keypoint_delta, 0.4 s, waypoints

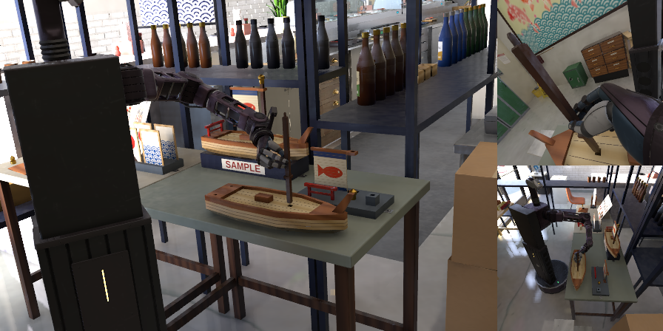R 64 441 1385, 72 43 -55, -63 6 -78, 7, tips 14 27 105, 22 46 106, 5 48 106, -9 36 47, -18 35 43. Base. Camera 629, -3 30 95, 100 8 0

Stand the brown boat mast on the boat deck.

R501504500493501493502500505t501512496i498493497m500495497r500500500l500500500 B500500500
